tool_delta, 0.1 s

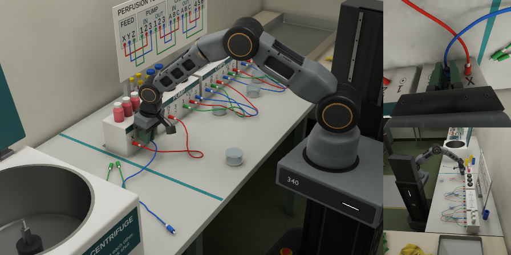R -162 848 1320, -16 98 11, -55 0 -83, 15. Base. Camera 903, -1 53 85, 100 2 0

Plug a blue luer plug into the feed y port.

R507504478500500499512 B500500500
